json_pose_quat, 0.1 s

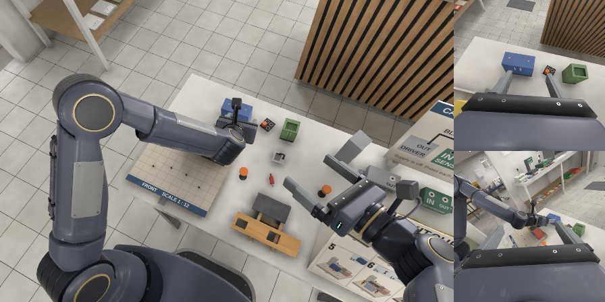R 419 -138 1182, 43 86 -27, 81 -50 -31, 110. L 604 80 948, 75 13 -65, 17 -99 -1, 71. Base. Camera 177 -71 1687, 38 18 -91, 43 -90 0
{"right": {"position": [0.419, -0.138, 1.182], "rotation": [0.398, -0.737, -0.304, -0.454], "gripper": 0.110}, "left": {"position": [0.604, 0.080, 0.948], "rotation": [0.037, -0.906, -0.075, -0.415], "gripper": 0.071}, "base": [0.000, 0.000, 0.000]}

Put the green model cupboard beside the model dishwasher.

{"right": {"rotation": [0.397, -0.737, -0.304, -0.454]}, "left": {"position": [0.614, 0.066, 0.949], "rotation": [0.003, -0.910, 0.003, -0.416]}}
